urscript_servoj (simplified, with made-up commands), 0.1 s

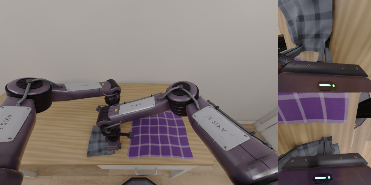R joints 84 -13 -113 81 -68 -3 94, 352 127 835, 1 1 -100, -100 0 -1, 3. L joints 88 24 -116 78 -73 17 54, 462 148 845, -28 0 -96, 96 1 -28, 3. Torso joints 765. Base. Head 0 45. Camera 137 1 1479, 70 0 -71, 0 -100 0
right: servoj([1.4636, -0.2243, -1.9663, 1.4142, -1.1826, -0.0599, 1.6486])
right: rq_move(248)
left: servoj([1.5328, 0.4120, -2.0206, 1.3528, -1.2722, 0.2952, 0.9405])
left: rq_move(249)
set_torso([0.765])
set_base([0.000, 0.000, 0.0000])
set_head([-0.0017, 0.7859])

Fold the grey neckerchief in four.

right: servoj([1.4547, -0.2341, -1.9740, 1.4013, -1.1861, -0.0526, 1.6466])
right: rq_move(245)
left: servoj([1.5351, 0.4135, -2.0201, 1.3521, -1.2703, 0.2911, 0.9410])
left: rq_move(246)
set_head([-0.0006, 0.7856])
